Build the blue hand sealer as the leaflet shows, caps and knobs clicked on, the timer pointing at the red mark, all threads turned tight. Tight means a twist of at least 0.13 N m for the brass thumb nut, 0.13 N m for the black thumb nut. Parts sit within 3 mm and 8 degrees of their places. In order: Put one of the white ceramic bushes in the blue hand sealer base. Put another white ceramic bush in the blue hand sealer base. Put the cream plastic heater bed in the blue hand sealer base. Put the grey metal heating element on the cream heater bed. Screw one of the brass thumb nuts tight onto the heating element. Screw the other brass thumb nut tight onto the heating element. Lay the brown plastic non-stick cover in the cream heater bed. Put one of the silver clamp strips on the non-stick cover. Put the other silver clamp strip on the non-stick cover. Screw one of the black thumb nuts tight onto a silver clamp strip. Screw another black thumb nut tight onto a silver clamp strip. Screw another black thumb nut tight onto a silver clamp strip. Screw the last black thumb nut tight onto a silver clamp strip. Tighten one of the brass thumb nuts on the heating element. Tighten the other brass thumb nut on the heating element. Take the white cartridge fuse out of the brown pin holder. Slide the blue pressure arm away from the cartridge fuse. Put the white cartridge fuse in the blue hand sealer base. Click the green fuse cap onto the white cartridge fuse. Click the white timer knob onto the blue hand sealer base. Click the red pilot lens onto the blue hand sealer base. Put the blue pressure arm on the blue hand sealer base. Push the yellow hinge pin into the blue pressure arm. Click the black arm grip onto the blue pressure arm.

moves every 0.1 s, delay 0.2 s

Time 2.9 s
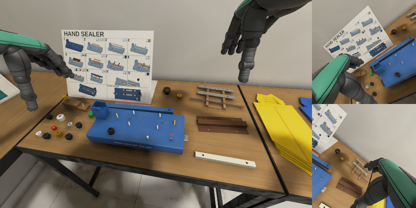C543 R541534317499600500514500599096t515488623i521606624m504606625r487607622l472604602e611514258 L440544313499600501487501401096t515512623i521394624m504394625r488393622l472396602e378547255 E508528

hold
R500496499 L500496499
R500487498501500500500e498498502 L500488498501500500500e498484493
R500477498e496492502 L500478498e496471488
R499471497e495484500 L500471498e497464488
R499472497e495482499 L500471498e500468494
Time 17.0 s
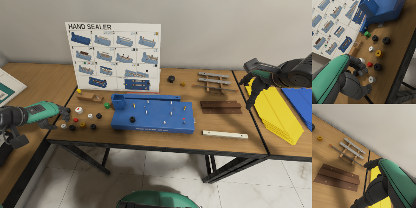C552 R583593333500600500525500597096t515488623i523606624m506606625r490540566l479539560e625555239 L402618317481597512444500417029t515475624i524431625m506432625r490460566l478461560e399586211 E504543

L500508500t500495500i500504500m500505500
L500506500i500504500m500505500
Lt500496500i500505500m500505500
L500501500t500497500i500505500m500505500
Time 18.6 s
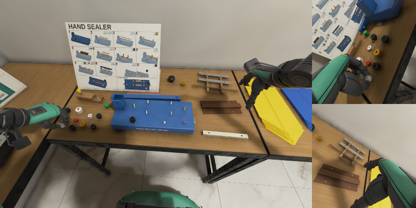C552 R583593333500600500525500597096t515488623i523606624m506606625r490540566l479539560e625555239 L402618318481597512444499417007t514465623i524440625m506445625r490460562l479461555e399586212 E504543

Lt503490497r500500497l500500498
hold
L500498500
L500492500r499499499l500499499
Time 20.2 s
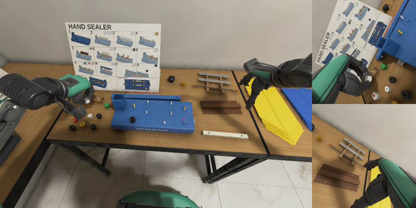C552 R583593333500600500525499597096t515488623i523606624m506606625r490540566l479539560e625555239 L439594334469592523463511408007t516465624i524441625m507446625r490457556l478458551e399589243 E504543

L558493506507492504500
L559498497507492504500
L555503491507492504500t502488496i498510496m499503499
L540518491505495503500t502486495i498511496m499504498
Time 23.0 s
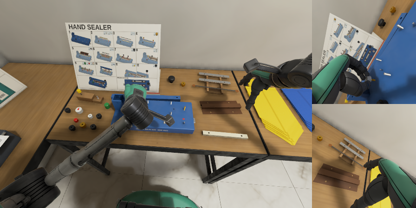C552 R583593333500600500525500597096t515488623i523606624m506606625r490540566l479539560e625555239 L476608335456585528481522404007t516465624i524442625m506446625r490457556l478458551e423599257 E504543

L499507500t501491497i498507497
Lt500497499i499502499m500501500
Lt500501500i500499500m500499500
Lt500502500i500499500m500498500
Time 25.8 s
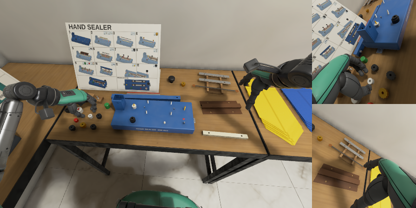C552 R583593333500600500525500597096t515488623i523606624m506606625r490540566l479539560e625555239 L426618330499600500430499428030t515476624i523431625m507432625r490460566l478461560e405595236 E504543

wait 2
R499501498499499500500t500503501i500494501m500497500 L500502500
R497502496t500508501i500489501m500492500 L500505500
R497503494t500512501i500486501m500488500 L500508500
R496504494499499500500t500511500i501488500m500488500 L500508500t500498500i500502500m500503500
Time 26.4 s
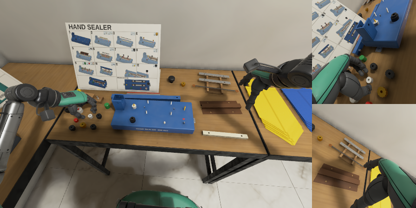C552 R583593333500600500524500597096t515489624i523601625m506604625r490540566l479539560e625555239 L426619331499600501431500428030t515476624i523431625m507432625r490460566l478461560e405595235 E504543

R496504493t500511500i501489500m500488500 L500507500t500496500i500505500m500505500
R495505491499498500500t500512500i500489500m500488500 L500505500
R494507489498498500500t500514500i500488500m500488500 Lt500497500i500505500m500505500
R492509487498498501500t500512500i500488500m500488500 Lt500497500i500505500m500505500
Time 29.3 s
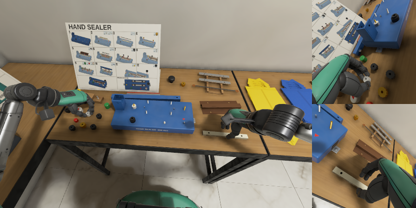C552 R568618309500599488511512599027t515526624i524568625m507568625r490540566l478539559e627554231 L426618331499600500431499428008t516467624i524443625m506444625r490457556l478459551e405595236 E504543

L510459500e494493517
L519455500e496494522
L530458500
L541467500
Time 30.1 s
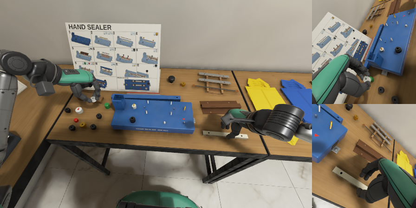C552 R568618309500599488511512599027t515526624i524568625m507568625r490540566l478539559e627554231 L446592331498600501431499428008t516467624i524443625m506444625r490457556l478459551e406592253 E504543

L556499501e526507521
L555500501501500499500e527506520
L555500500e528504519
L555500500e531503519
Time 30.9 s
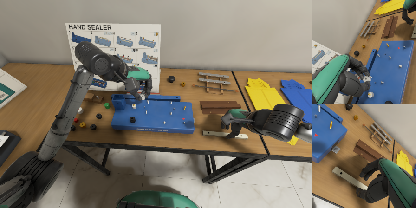C552 R568618309500599488511512599027t515526624i524568625m507568625r490540566l478539559e627554231 L493591332499600502431501428008t516467624i524443625m506444625r490457556l478459551e429594270 E504543

L556500500501500499500e520486525
L554503500t499485495e512479528
L550509500e509477527
L535521500e502486515
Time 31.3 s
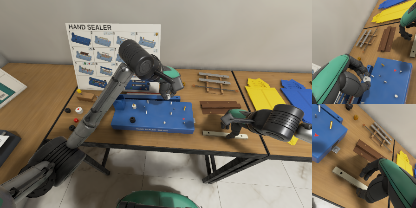C552 R568618309500599488511512599027t515526624i524568625m507568625r490540566l478539559e627554231 L516591333500600502431501428008t516467624i524443625m506444625r490457556l478459551e439589281 E504543

L517532500e496500500
L504529500
L500519500
L499509500
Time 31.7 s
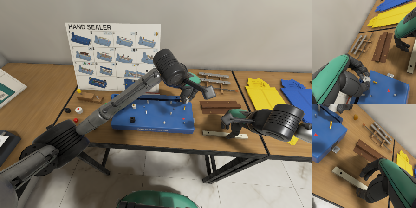C552 R568618309500599488511512599027t515526624i524568625m507568625r490540566l478539559e627554231 L529602333500600503431502428008t515467624i524443625m506444625r490457556l478459551e440586283 E504543

hold
hold
hold
hold
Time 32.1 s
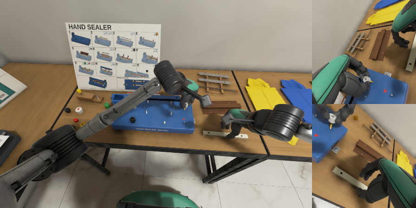C552 R568618309500599488511512599027t515526624i524568625m507568625r490540566l478539559e627554231 L529604333500600503431502428008t515467624i524443625m506444625r490457556l478459551e439587282 E504543

hold
L500501500499500499500
L500502500
L499502500
L499503500
L500504500
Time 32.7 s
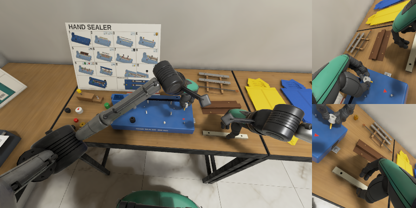C552 R568618309500599488511512599027t515526624i524568625m507568625r490540566l478539559e627554231 L529605333501600502431502428008t515467624i524443625m506444625r490457556l478459551e439587282 E504543

hold
hold
hold
hold
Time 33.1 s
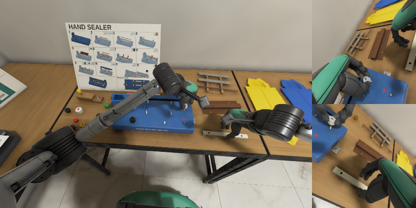C552 R568618309500599488511512599027t515526624i524568625m507568625r490540566l478539559e627554231 L529606333501600502431502428008t515467624i524443625m506444625r490457556l478459551e438588281 E504543

L500502500t501486495i498509496
L500505500
L499508500
L499509499
L500508499
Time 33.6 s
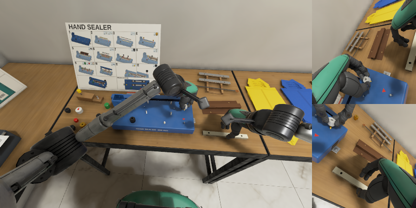C552 R568618309500599488511512599027t515526624i524568625m507568625r490540566l478539559e627554231 L529608333501600502431502428008t515467624i523444625m506444625r490457556l478459551e438588281 E504543

L500507500t501489497i499506498m500506497
L500504500500501500500t500496499i500502499m500502499
Lt500501500i500499500m500499500
Lt500501500i500499500m500499500
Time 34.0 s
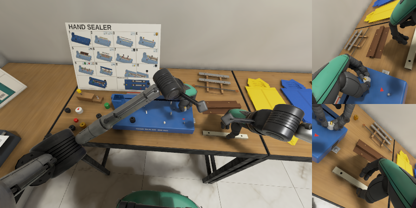C552 R568618309500599488511512599027t515526624i524568625m507568625r490540566l478539559e627554231 L529611333501600502430502428009t515468624i524444625m506444625r490457556l478459551e438589280 E504543

L500498500t500499500i499500500
L500493500t500500499i499500500
L499485499t500503500i500496500m500496500
L492473497500499501500t500511500i500487500m500485500r500500503l501502502
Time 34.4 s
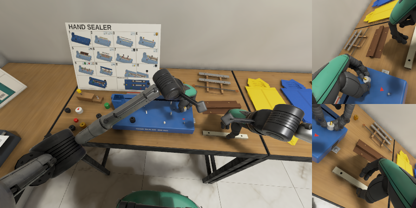C552 R568618309500599488511512599027t515526624i524568625m507568625r490540566l478539559e627554231 L528610333501600502430502428012t515469624i523442625m506443625r490457556l478459551e438589280 E504543

L483465494i500485499m500483499r500503506l501502505
L468472490498499501500t500505501i500491500m500491500r500501504l500502505
L456484486497498502500t500500501i500498500m500499500r500502505
L449495484497498503500t500498500r500501505l500500502
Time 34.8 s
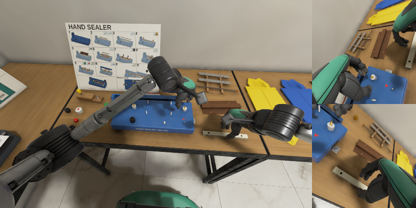C552 R568618309499599488511512599027t515526624i524568625m507568625r490540566l478539559e627554231 L522598331500600501431501427037t515479624i523428625m506427625r490459561l479461555e434587282 E504543

L447499484497498503500r500502503l501500502
L447501485497498503500r500500502
L446501486497498503500l500500502
L446501487497498503500
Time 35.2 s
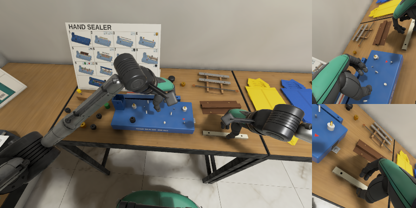C552 R568618309500599488511512599027t515526624i524568625m507568625r490540566l478539559e627554231 L500597324497600498434496425033t515477624i523429625m506429625r490460565l479461558e417587274 E504543

L446501489497498503500
L445502491496498503500
L445502494496498503500
L445502496497498503500
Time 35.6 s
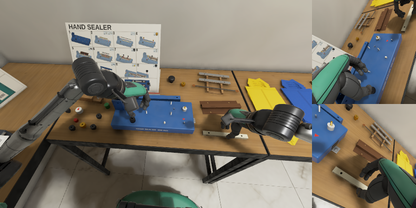C552 R568618309499599488511512599027t515526624i524568625m507568625r490540566l478539559e627554231 L478597319494600494436491423033t515477624i523429625m506429625r490460566l478461559e400582263 E504543

L445502497497498502500
L445502499497498502500
L445501501497498503500
L446501502497498503500
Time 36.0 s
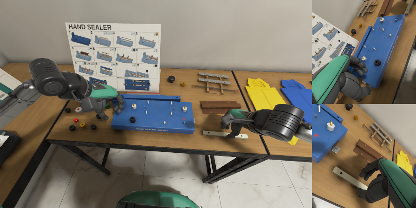C552 R568618309500599488511512599027t515526624i524568625m507568625r490540566l478539559e627554231 L455598318491599490439487422033t515477624i523429625m506429625r490460566l478461559e384569249 E504543

L446503504497498503500
L448509504497498502500
L453516504498498502500
L468529502
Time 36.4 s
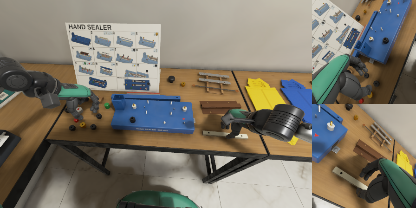C552 R568618309500599488511512599027t515526624i524568625m507568625r490540566l478539559e627554231 L430601319488598485442481421033t515477624i523429625m506429625r490460566l478461559e378561237 E504543

L484538501499499502500
L495533500499500501500
L499521500
L501510500
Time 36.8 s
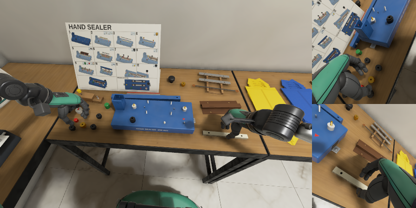C552 R568618309500599488511512599027t515526624i524568625m507568625r490540566l478539559e627554231 L423613319487598483443479421033t515477624i523429625m506429625r490460566l478461559e380565233 E504543

hold
hold
hold
R500502499
R500505498
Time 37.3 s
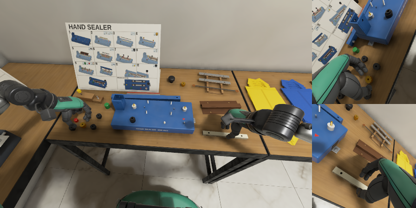C552 R568618309500599488511512599027t515526624i524568625m507568625r490540566l478539559e627554231 L423615319487598484442479421033t515477624i523429625m506429625r490460566l478461559e380566232 E504543

R500508499
R500509500t500503500i500497500m500497500
R500508500t500505500i500495500m500495500
R501506500t500505500i500495500m500495500
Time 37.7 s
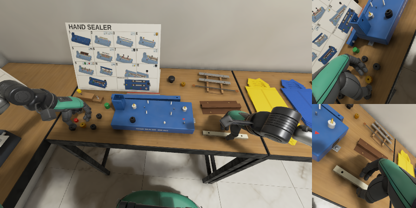C552 R568621308500599488511512599026t515526624i524567625m507567625r490540566l478539559e627556231 L423615319487598484442479421033t515477624i523429625m506429625r490460566l478461559e380566232 E504543

Rt500505500i500495500m500495500
R500501500t500504500i500495500m500495500
Rt500504500i500495500m500495500
Rt500501500i500499500m500499500
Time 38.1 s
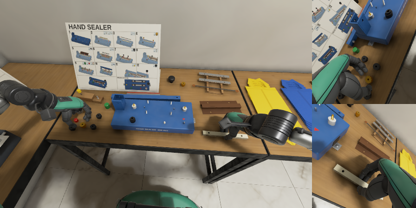C552 R569622309500599488511512599014t515532625i524561626m507561626r490540566l478539559e626556231 L423615319487598484442479421033t515477624i523429625m506429625r490460566l478461559e380566232 E504543

Rt501509497i499496498m499497498r500500499
Rt502518494i498493497m499493496r500500497l500500497
R500499499t502522491i498490496m499490495l501500497
R500496500t502521492r500500497
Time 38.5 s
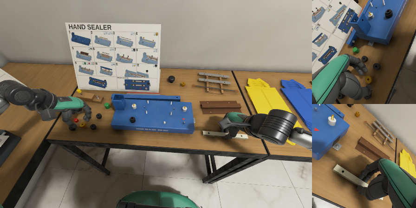C552 R569622308500599488511512599012t515533624i524560625m506560625r490540565l478540558e626556231 L423615319487598484442479421033t515477624i523429625m506429625r490460566l478461559e380566232 E504543

R500493500i498489496r500500497l501501498
R500490500l501501498
R500489500r500500497l500500498
R500490500l500500498
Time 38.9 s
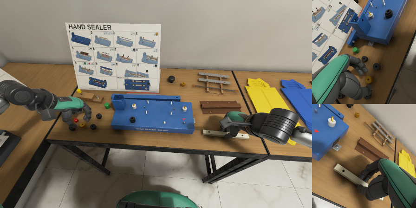C552 R569619308500599488511512599011t515534624i523560625m506560625r490540561l479540555e627555230 L423615319487598484442479421033t515477624i523429625m506429625r490460566l478461559e380566232 E504543

R500494499t501520493r500501497l500500498
R500497500
Rr500501498l500501498
hold
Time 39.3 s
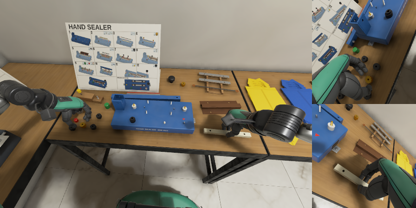C552 R568617308500599488511512599011t515534624i523560625m506560625r490541558l479540553e627554231 L423615319487598484442479421033t515477624i523429625m506429625r490460566l478461559e380566232 E504543

R500499500
R500493500r500501499l500501499
R498485501
R493473505
R486465510r499502499
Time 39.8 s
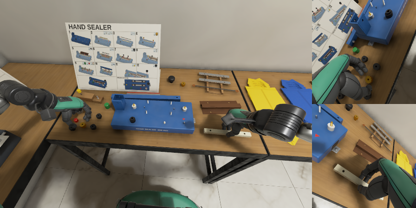C552 R568616308500599488511512599011t515534624i523560625m506560625r490541556l478542551e627553231 L423615319487598484442479421033t515477624i523429625m506429625r490460566l478461559e380566232 E504543

R476465519500499500500
R467472526e476538544
R460481530500499500500
R457485530
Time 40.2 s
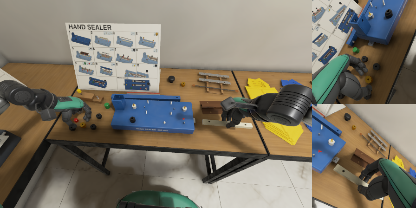C552 R561603314499599488510512599011t515534624i523560625m506560625r490543555l478542551e621563242 L423615319487598484442479421033t515477624i523429625m506429625r490460566l478461559e380566233 E504543

R454489527
R452490524501499500500
R450492520
R449494517501499500500
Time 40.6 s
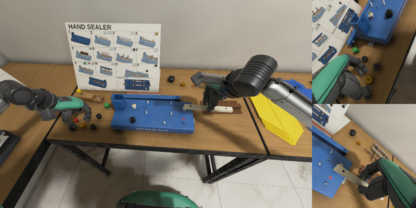C552 R540597327500599488509512599011t515534624i523560625m506560625r490543555l478542551e605574263 L423615319487598484442479421033t515477624i523429625m506429625r490460566l478461559e380566232 E504543

R448496513500499500500
R447498509500499500500e458499529
R447502507501499500500
R451508505501499500500
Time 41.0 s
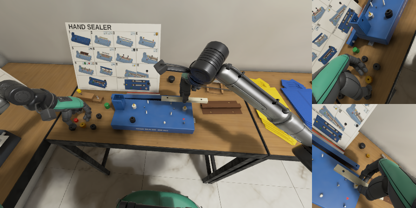C552 R522595332500599487508513599011t515534624i523560625m506560625r490543555l478542551e587575277 L423615319487598484442479421033t515477624i523429625m506429625r490460566l478461559e380566232 E504543

R466521503
R483530501
R496528500
R500518500
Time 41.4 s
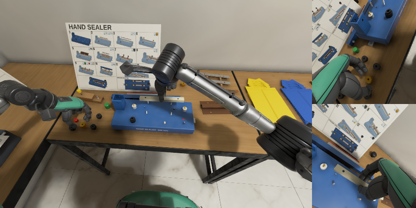C552 R504601335501599488507512599011t515534624i523560625m506560625r490543555l478542551e576577280 L423615319487598484442479421033t515477624i523429625m506429625r490460566l478461559e380566232 E504543

R501508500 L500500499
hold
hold
hold
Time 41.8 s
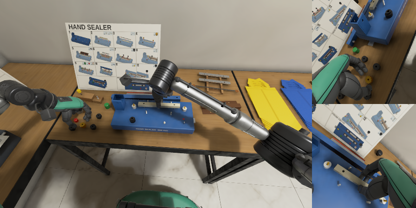C552 R504608335501599488507512599011t515534624i523560625m506560625r490543555l478542551e576579279 L423615319487598484442479421033t515477624i523429625m506429625r490460566l478461559e380566232 E504543

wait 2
R501501499
R501502498499500501500
R501504499
R500504500
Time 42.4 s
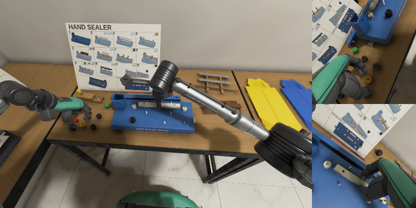C552 R504608334501599488507512599011t515534624i523560625m506560625r490543555l478542551e576580278 L423616319487598484442479421033t515477624i523429625m506429625r490460566l478461559e380566232 E504543

R500504500
R500504499
R500504500
R500504500
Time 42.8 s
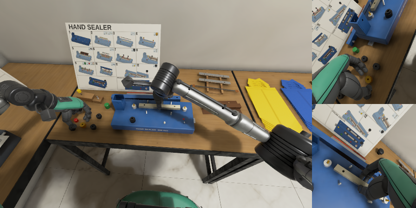C552 R504610334500599487507513599011t515534624i523560625m506560625r490543555l478542551e577580278 L423616319487598484442479421033t515477624i523429625m506429625r490460566l478461559e380566232 E504543

hold
hold
hold
Rt500515495i499492498m500492497
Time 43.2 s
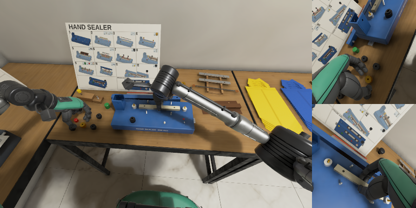C552 R504611334500599487507513599011t515534624i523560625m506560625r490543555l478542551e576581277 L423616319487598484442479421033t515477624i523429625m506429625r490460566l478461559e380566232 E504543

R500500500500501500500t500505499i500497499m500497499
Rt500499500i500501500m500501500
R500498499500500500500t500501500i500500499m500500499
R500492499t500500499i500501500m500501500
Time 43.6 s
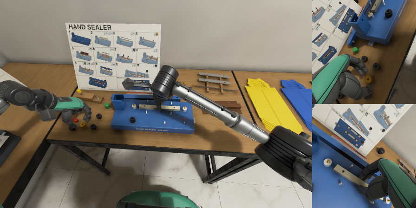C552 R504611334500599487508513599013t515532625i524560625m506560625r490543555l478542551e576581277 L423616319487598484442479421033t515477624i523429625m506429625r490460566l478461559e380566232 E504543

R502485501i500501500
R511478506t500499500e508490506
R524475513501501500500m500501500r500498504l500498503
R538483519502502500500l500499504
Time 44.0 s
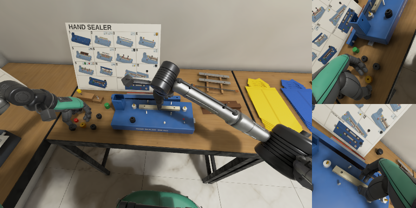C552 R507604336500599488508512599015t515532624i524562625m506561625r490543556l478542551e577579279 L423615319487598484442479421033t515477624i523429625m506429625r490460566l478461559e380566232 E504543

R547493524503503500500r500498507l500499504
R552500525503503500500r500500504
R552500526503503499500r500500502l501498504
R552500526502503499500r500500502e526490490
